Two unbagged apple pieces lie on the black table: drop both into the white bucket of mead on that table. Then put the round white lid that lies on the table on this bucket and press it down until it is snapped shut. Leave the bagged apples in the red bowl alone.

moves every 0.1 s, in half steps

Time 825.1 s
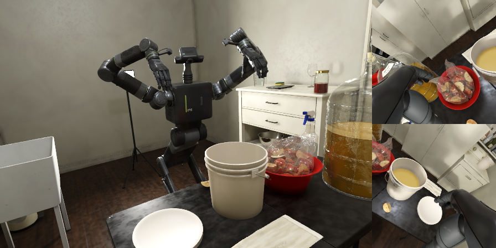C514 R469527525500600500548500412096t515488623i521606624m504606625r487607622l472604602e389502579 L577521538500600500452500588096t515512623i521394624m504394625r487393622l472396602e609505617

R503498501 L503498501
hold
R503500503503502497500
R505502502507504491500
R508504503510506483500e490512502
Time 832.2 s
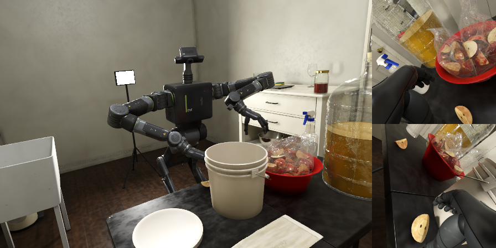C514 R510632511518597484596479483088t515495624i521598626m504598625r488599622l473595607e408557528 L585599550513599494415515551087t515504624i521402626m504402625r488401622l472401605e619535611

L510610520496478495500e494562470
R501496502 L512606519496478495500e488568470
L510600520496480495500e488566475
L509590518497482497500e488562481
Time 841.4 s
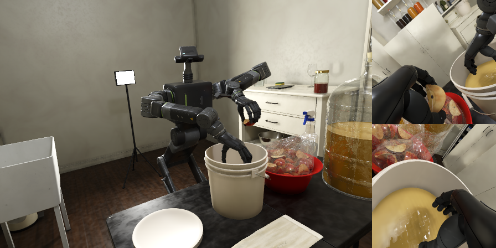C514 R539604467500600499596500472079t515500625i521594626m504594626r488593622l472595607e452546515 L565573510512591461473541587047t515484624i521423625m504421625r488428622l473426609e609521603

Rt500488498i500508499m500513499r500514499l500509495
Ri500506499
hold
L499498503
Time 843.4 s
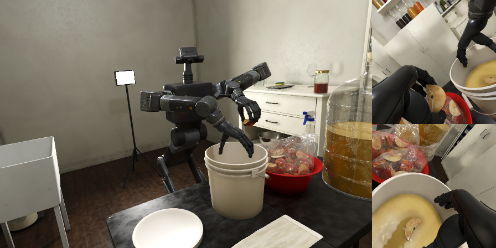C514 R539592466500600499596500472096t515488623i521605624m504606625r487606621l472604602e452538516 L565573510512591461473541587047t515484624i521423625m504421625r488428622l473426609e609521603

R460410486502510499500 L498500501
R430442470502520499500 L489500485
R407474462500528500500 L477496464
R396498458500532500500e431494511 L460494439
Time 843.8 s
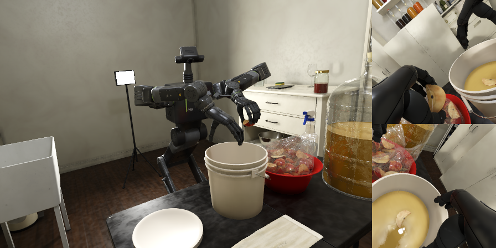C514 R529576462500600500593500463096t515488623i521605624m504606625r487606621l472604602e443533518 L564573508512591461473541587047t515484624i521423625m504421625r488428622l473426609e607521600

R396508458500532500500e435496511 L449494422e438508437
R400522461500532500500e440504512 L446494414500500500500e427510433
R407536462500532500500e446514511 L447492413e422510437
R415556468500534500500e454518510 L447494413e419520438
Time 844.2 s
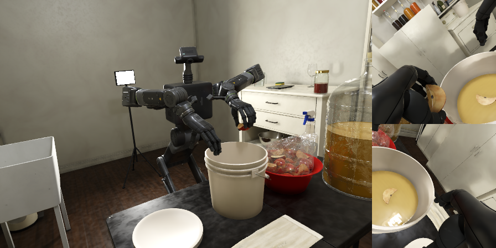C514 R508580453500600500582500442096t515488623i521605624m504606625r487606621l472604602e430534520 L553572491512592462473540588047t515484624i521423625m504421625r488428622l473426609e593523587

R426570472500534500500 L447498412
R436582474498532501500e479516502 L448510415e418560443
R442590479498530501500e479530502 L452530425e423586445
R447592481498530501500e483536500 L468562448e450606462
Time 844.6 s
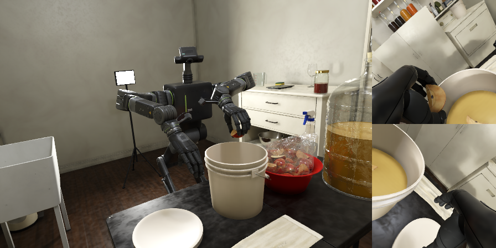C514 R491598446500600500564499423096t515488623i521605624m504606625r487606621l472604602e423538521 L541575471512592462473540588047t515484624i521423625m504421625r488428622l473426609e577534575

R448596483500532500500e489538500 L484588472498500501500e474612478
R449592482500530500500e498532496 L496594491e487604488
R448594483500530500500e503534497 L503584501e495582498
R447592481498530501500 L502562504
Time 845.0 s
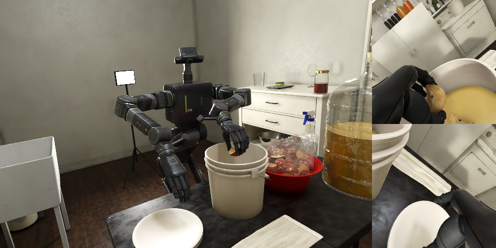C514 R480618441501600500546500411096t515488623i521605624m504606625r487606621l472604602e422545521 L539593467512592462473540588047t515484624i521423625m504421625r488428622l473426609e573554572

R447592481498530501500 L502542504
R451586481498528501500 L499520503
R457578485500526500500
R468558489500520500500
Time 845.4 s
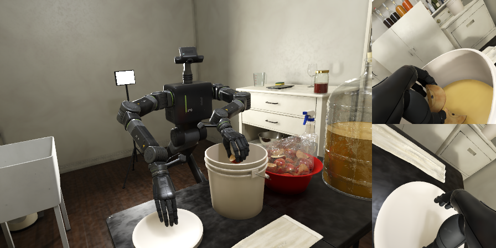C514 R470637437500600500527500404096t515488623i521605624m504606625r487606621l472604602e424554520 L539599467512592461473540588047t515484624i521423625m504421625r488428622l473426609e573558572

R478536494498512501500e517518495
R490514497498506501500
R498502501
hold
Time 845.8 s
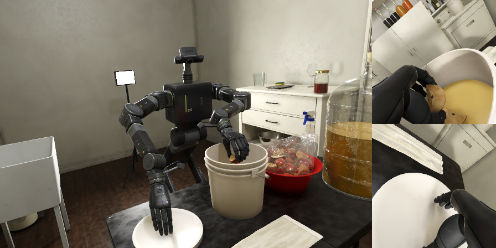C514 R467642435500600500521500402096t515488623i521605624m504606625r487606621l472604602e427556519 L539599467512592461473540588047t515484624i521423625m504421625r488428622l473426609e573558572

hold
R502496504
hold
hold
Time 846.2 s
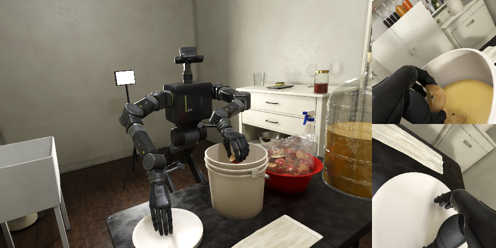C514 R467642435500600500521500402096t515488623i521605624m504606625r487606621l472604602e427556519 L539599467512592462473540588047t515484624i521423625m504421625r488428622l473426609e573558572

hold
hold
hold
hold
